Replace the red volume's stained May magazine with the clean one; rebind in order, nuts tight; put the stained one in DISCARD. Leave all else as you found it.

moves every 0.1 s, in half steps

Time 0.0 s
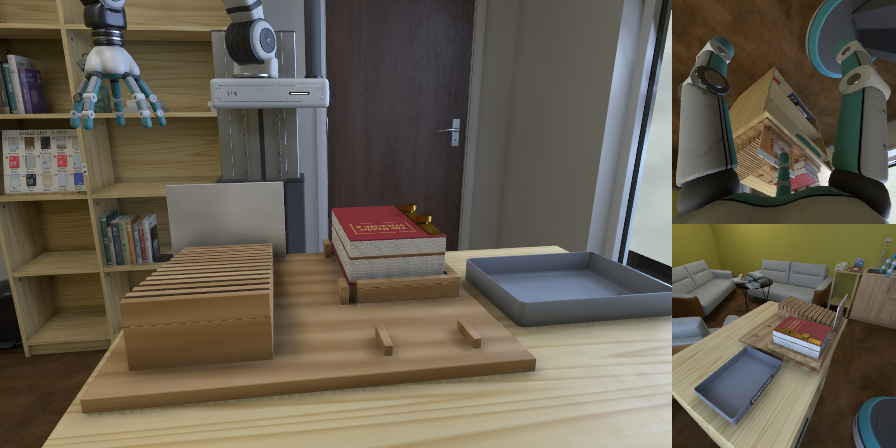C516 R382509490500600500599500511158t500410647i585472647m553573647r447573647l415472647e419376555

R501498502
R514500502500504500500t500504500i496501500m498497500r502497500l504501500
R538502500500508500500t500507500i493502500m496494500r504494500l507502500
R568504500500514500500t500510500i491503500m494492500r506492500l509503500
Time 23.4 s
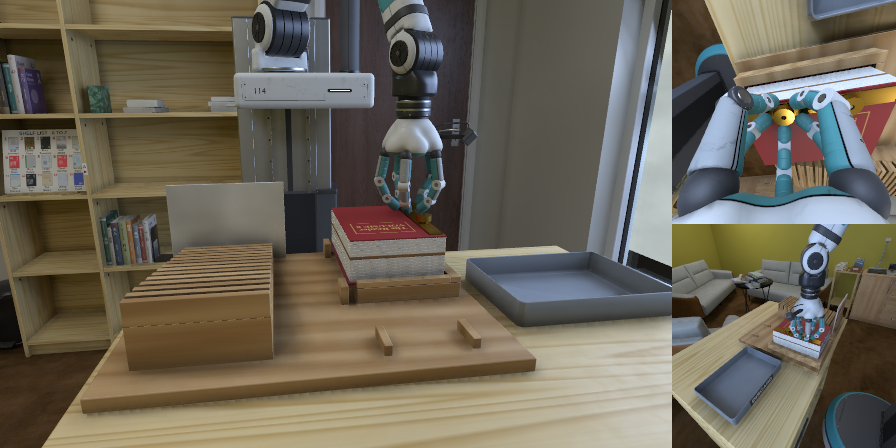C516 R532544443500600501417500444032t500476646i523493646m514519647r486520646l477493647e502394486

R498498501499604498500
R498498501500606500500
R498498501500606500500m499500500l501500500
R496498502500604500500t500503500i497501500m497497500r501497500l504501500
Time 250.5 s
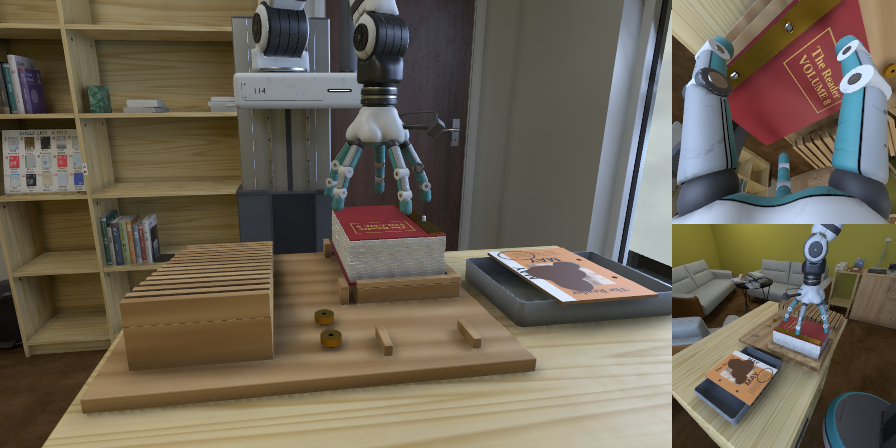C516 R516539435498600500401498486158t500411647i586472646m553573647r447573646l414472646e492390484

R490500483500482500500t500503500i497501500m498497500r502497500l504501500
R481500463500462500500t500506500i493502500m496495500r504494500l507502500
R477500449500454500500t500509500i491503500m495493500r506492500l509503500
R476500447500452500500t500510500i490503500m494492500r506492500l509503500
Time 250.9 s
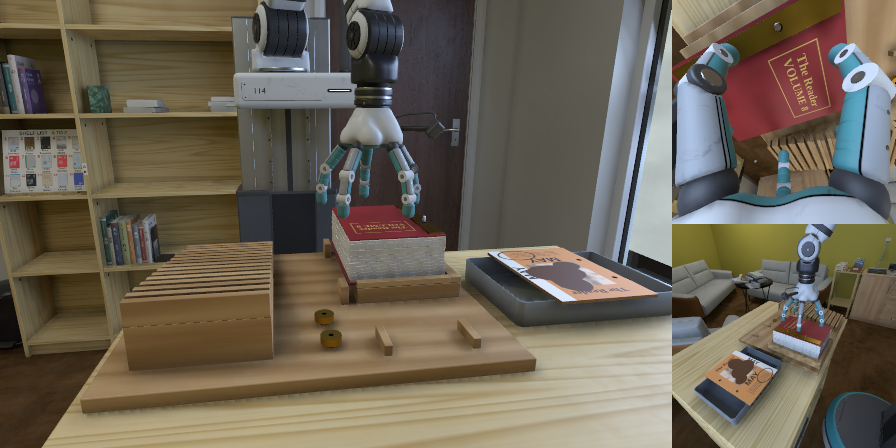C516 R513539428498600499407498463150t500417647i579474647m549568647r451567647l421474647e490392481

R474500448500450500500t500508500i490503500m494491500r506492500l510503500
R474498448500448500500t500506500i490503500m494491500r506492500l510503500
R475500450502450499500t500505500i490504500m494491500r507491500l511503500
R476500447499450498500t500506500i489504500m494491500r507491500l511504500
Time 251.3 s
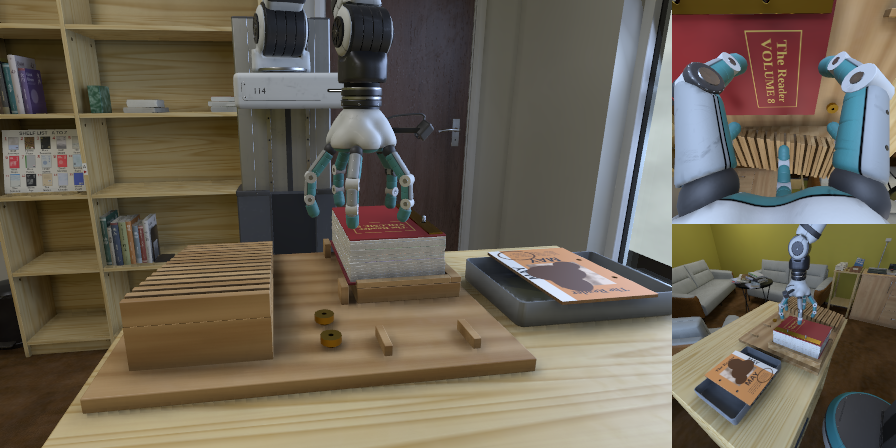C516 R508540416499600500427499431127t500426647i567478647m542557647r459557647l433478647e487397475

R476500447499450498500t500507500i489504500m494491500r507491500l511504500
R474500448500450500500t500507500i489503500m493491500r507491500l511504500
R474500448500450500500t500508500i489503500m493491500r507490500l511503500
R474500448500448500500t500508500i489503500m493491500r507490500l511503500
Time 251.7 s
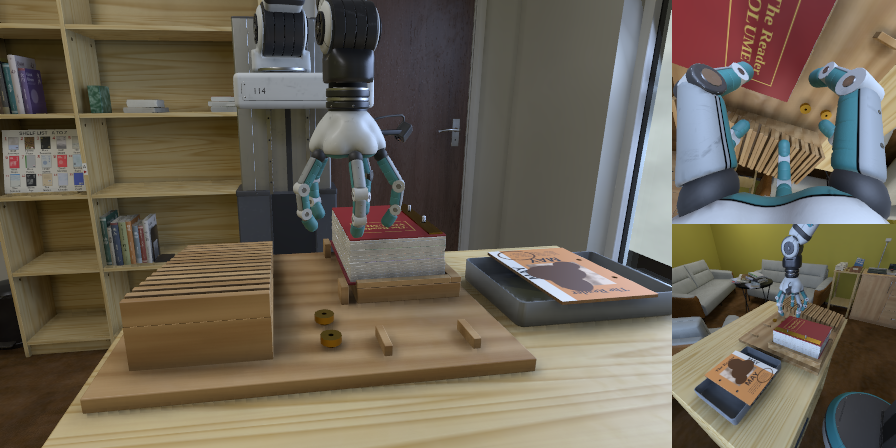C516 R503540402500600500463500407100t500436647i553483647m533545647r468545647l448483647e484402470

R476498447500448500500t500509500i489504500m493491500r507490500l511504500
R477500449500450500500t500509500i489504500m493491500r507490500l511504500
R477506449499448498500t500509500i489504500m493490500r507490500l511504500
R476512452499444498500t500510500i488504500m493490500r507490500l512504500
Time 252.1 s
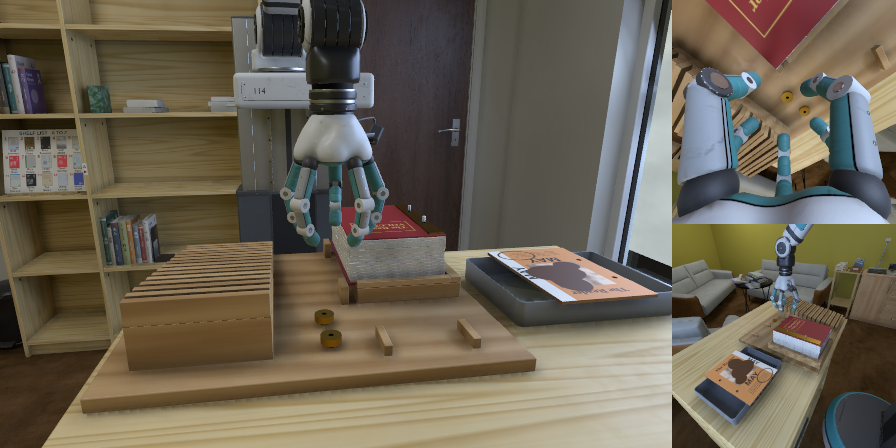C516 R498541390500600500502500400074t500447647i540487647m525534647r476533647l460487647e482408464

R481520463500446500500t500510500i488504500m493490500r507491500l512504500
R485528472498450501500t500511500i488504500m493490500r507491500l512504500
R490534483498454501500t500511500i494502500m496495500r503495500l506502500
R494536492500460500500t500511499i494502499m496495499r503495499l506502499
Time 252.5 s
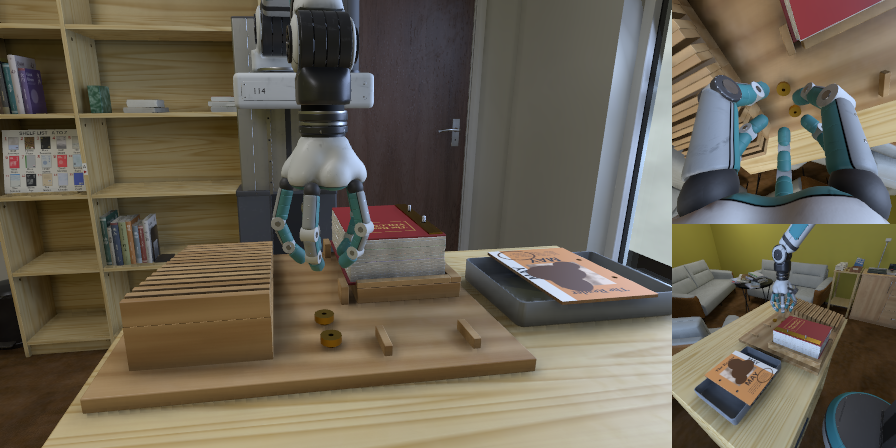C516 R495548385500600500539501408050t500461647i528491647m518525647r482524647l472491647e480416459

R497538499499464498500t500511499m497496499
R498538501499468498500t500508500i497501500r502497500l503501500
R496538502498470501500t500509496i486505494m491488494r509488494l514504494
R498532501498472501500t500501500i499500500m500499500r501500500l501500500
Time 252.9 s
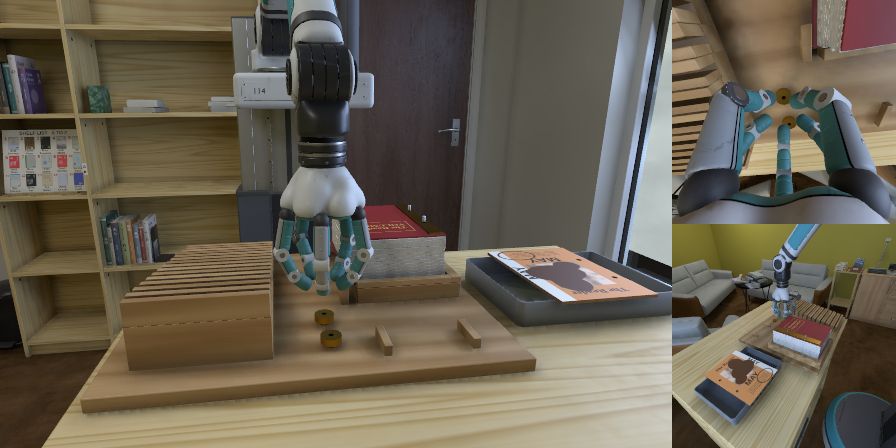C516 R495557384500600500560500420030t500473645i520494644m512517644r487517644l480493644e481422456

R499518503500484500500t500502501r499502501l498499501
Rt500507498i492502496m495493496r505493496l508503496
Rt500522489i472509482m483476482r517476482l528509482
Rt500500501i504499501m502503501r498503501l496499501
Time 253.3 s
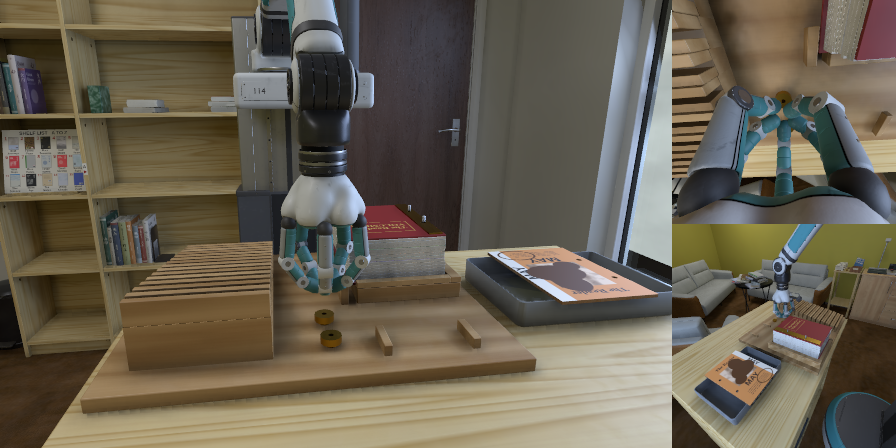C516 R495559384500600500564501423007t500485640i508496638m506507639r494508639l492496638e481424456

Rt500493504i513496506l487496506
hold
hold
hold
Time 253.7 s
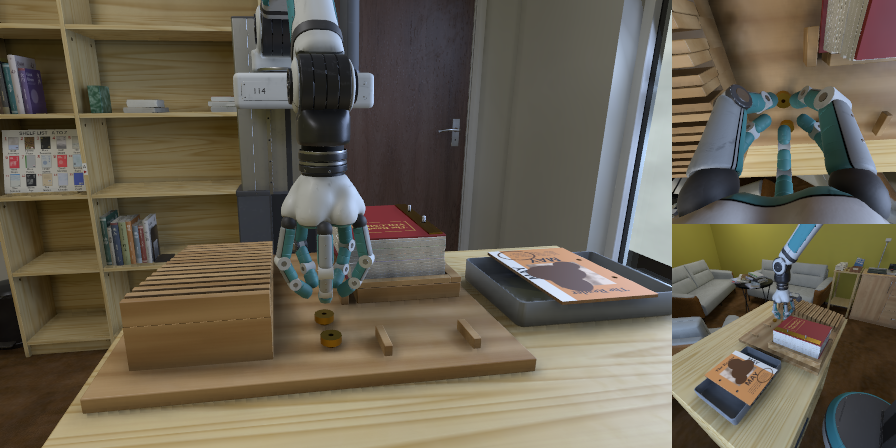C516 R495559384500600500563501423035t500474646i524492646m515520646r485521646l476492646e481424456

R496514502
R496528502
R496534502
R498530501
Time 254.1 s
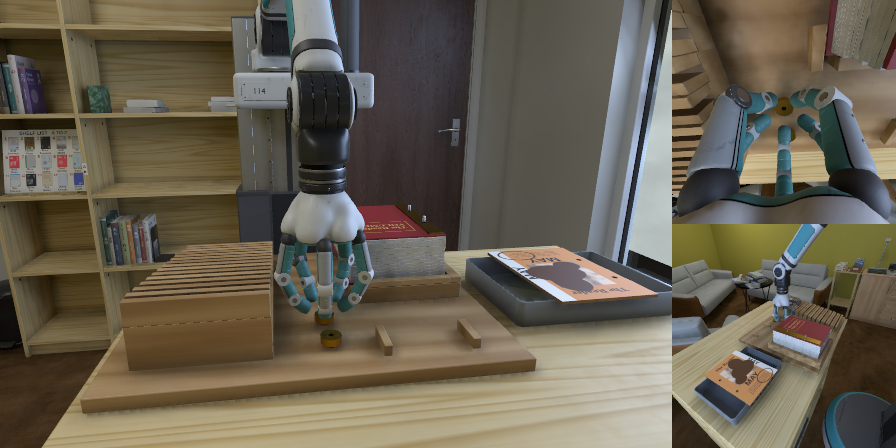C516 R495565384500600501563501423036t500474647i525492646m515521646r485521646l475492646e481428454

R498528501
R496524502
R496512502
hold
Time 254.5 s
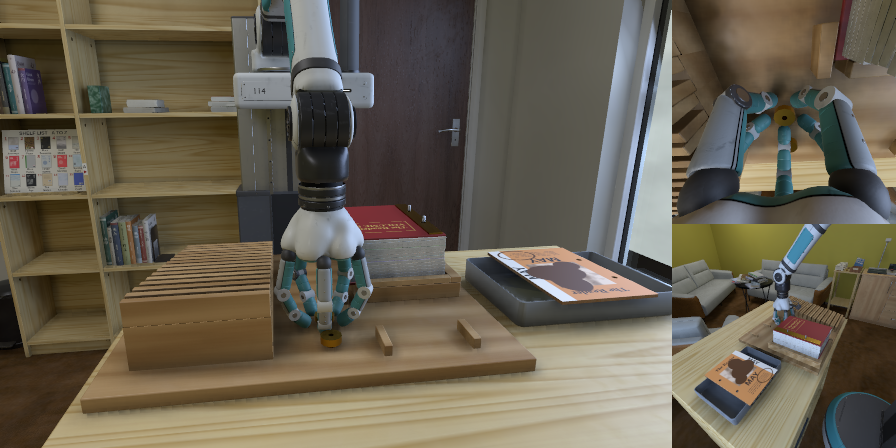C516 R495569384500600501563501423036t500474647i525492646m515521646r485521646l475492646e481432453

R499498503
Rt500502500i499501500r500499500l501500500
Rt500505500i496502500m498497500r502497500l504501500
hold
Rt500505500i496501500r502497500l505502500
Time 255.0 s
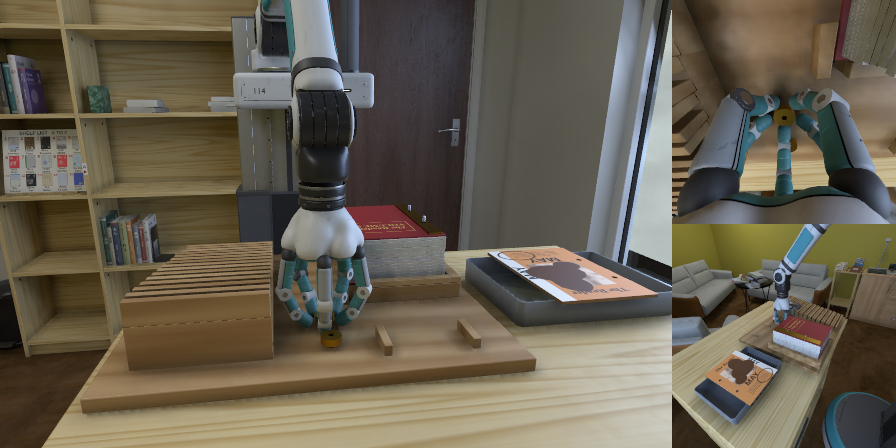C516 R495569384500600500563500423031t500478647i522493646m514519646r486519646l477492647e481432453

Rt500505500i495501500m497497500r502497500l505502500
Rt500505500m498497501r502497501l505502500
Rt500505500i495501500m498497500r502497500l506502499
Rt500500499i499500500m497496500r503496500l506502499
